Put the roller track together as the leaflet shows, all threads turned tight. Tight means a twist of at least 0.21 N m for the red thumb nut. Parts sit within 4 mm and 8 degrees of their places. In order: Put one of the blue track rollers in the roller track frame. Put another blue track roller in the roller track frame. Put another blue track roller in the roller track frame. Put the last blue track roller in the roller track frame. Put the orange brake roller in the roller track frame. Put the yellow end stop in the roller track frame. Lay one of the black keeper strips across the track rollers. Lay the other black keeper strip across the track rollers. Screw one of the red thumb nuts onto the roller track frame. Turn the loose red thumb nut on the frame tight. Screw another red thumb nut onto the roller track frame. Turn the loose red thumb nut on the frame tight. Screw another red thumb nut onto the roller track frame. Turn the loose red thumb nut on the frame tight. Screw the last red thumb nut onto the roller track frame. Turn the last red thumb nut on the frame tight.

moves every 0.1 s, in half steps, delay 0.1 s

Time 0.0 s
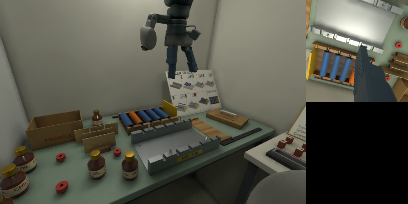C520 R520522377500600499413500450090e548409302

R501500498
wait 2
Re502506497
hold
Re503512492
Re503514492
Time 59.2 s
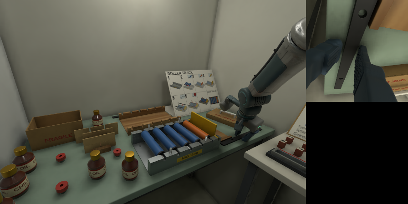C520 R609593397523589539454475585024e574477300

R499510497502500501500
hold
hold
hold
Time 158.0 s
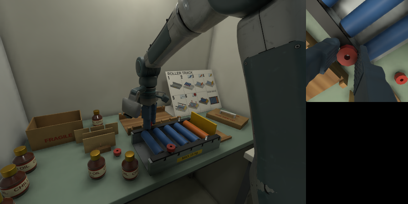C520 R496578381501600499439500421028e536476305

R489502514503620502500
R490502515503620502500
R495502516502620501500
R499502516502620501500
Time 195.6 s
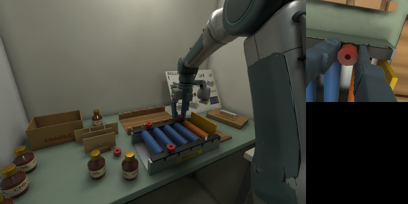C520 R538578405500600499594501534028e549480318

hold
R499498502503476499500
R499498509503434499500
R495498511500402500500
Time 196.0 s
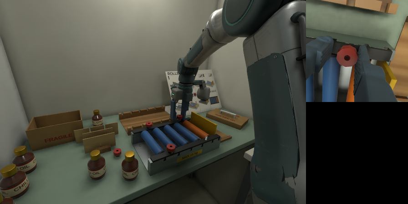C520 R538578405500600500588500547038e548480318

R491500511498388499500
R487500506500382500500
R483500504500382500500
R484500499501382498500
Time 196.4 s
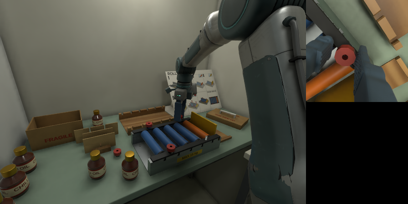C520 R536578408500600500523501597038e547481320

R483502496500382500500
R484500492500382500500
R486500489500382500500
R488500485500382500500
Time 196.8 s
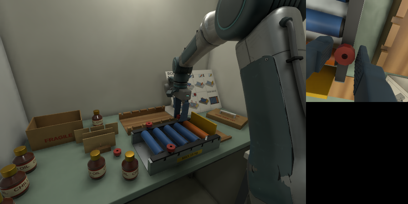C520 R532578407500600500438500579038e546481319

R492500483500382500500
R496502481500382500500
R499502480500384500500
R502500482500384500500
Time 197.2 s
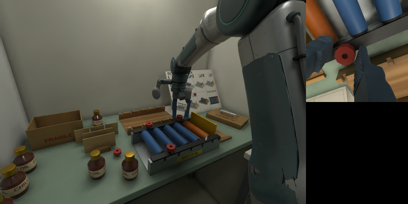C520 R531578404500600500400500501038e546479316

R505500482498382499500
R510502485498382499500
R513502487500382500500
R516500489500382500500
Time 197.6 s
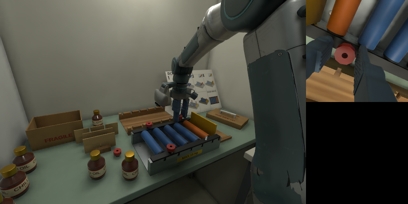C520 R532578400500600500437500422038e547478314

R517500492499382497500
R518502495499382497500
R517502499500382500500
R517500504500382500500
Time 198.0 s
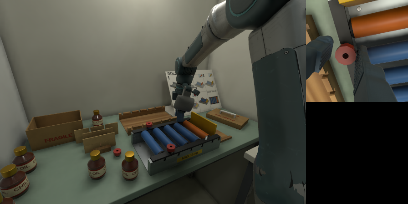C520 R536578399500600500521500402038e548477313

R516500508501382498500
R511502512501386498500
R504502512501392498500
R499500509501418498480
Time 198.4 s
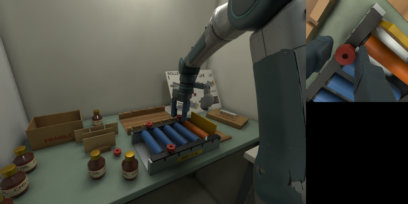C520 R539578402499600500589501454038e549478315

R500500504501460498500
hold
hold
hold
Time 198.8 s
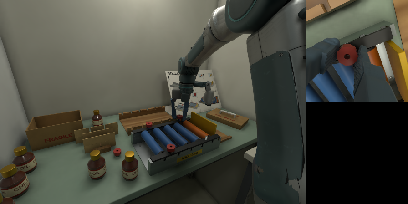C520 R539578403500600500598500480028e549479316

hold
R498502496500526500500
R497502491500568500500
R493504488502600501500
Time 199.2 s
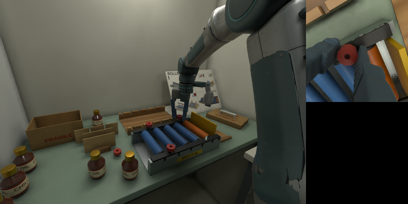C520 R538578402500600500591500458028e549478315

R490504489501614503500
R488504490499618502500
R487502491499618502500
R484504495501618503500
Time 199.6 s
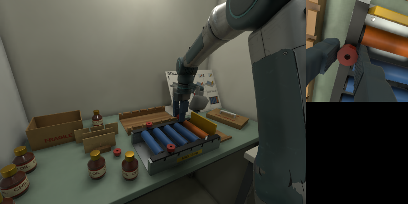C520 R536578400501600500527500404028e548478314

R485504497501620503500
R484502502501618503500
R485502505501618503500
R488502507501618503500
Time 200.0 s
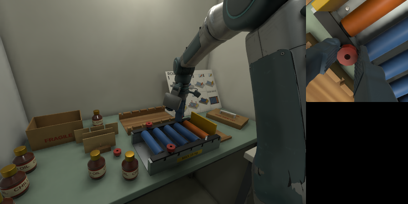C520 R533578401501600500441500419028e547478315

R490502508501618503500
R493502510501618503500
R495502511501618503500
R499502513502618501500
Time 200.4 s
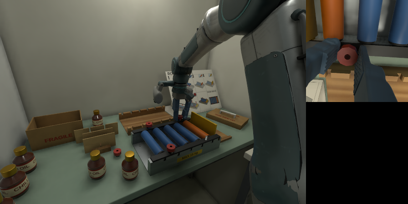C520 R532578403500600499400500496028e546479317

R501502513502618501500
R505502510502618501500
R508502510502618501500
R509504508502618501500
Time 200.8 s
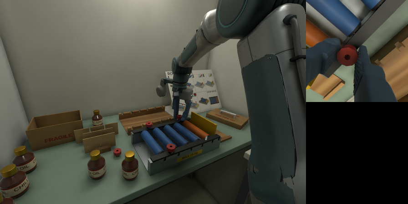C520 R533578406500600499435501576027e546481319

R513502506502618501500
R512502503502618501500
R514502500503618499500
R514502497503618499500
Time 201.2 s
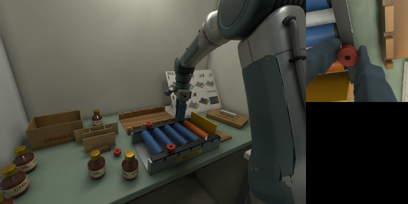C520 R536578407500600500518501598027e547481320

R513502494502618501500
R511502490500614500500
R509504489500610500500
R507502490500582500500
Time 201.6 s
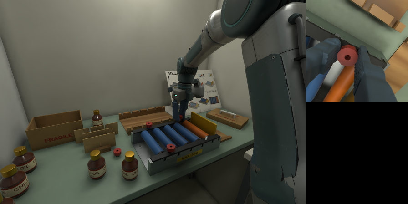C520 R538578405499600500587501550027e548480318

R502502494500538500500
hold
hold
R501502498500500500511
hold
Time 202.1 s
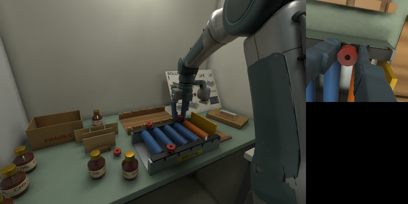C520 R538578405499600500594501534027e549480318

hold
hold
R499500497501494498500
R500500504501458498500
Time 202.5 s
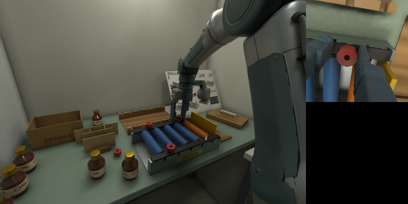C520 R538578405500600500593500536038e548480317

R498498511500418500500
R493500510500394500500
R488500507500386500500
R484500506501382498500
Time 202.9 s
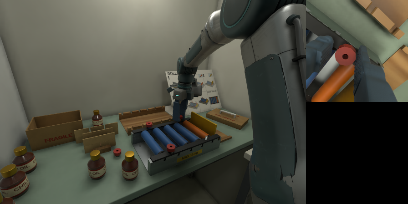C520 R537578407500600500546500589038e548481320

R483500504501382498500
R482500498500382500500
R483502494500382500500
R485502490500382500500
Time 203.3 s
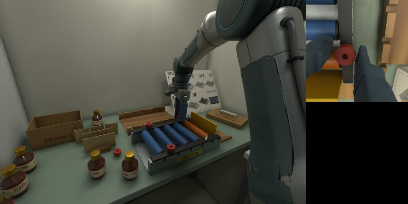C520 R533578407500600500459500591038e546481320

R487500487500382500500
R491500485500382500500
R493500481500382500500
R496502481500382500500
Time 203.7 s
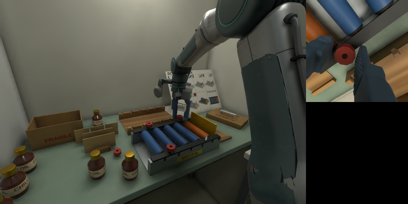C520 R531578405500600500403500524038e546480318

R500500481500382500500
R505500482498384499500
R508500484498384499500
R511502486500382500500
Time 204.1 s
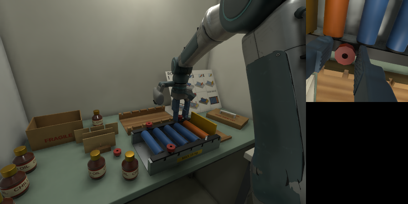C520 R532578401500600500420500440038e546478315

R514502485500382500500
R516500489501382498500
R518500495501382498500
R517502499499382497500
